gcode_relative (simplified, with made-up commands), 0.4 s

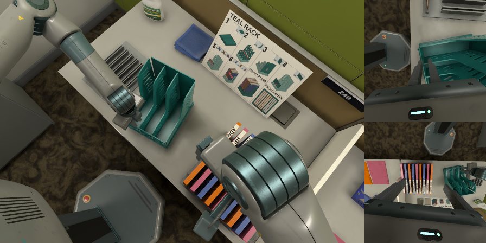R 491 -181 607, 0 0 -100, 0 100 0, 128. L 439 192 150, 0 0 -100, 94 33 0, 20. Camera 413 -141 1139, 17 21 -96, 77 -63 0

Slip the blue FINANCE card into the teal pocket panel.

T1 G91 G1 X-0.2 Y1.1 Z0.2
T2 G91 G1 X-13.2 Y92.7 Z-0.3 A-0.2 B-0.1 C-2.8 S20.0
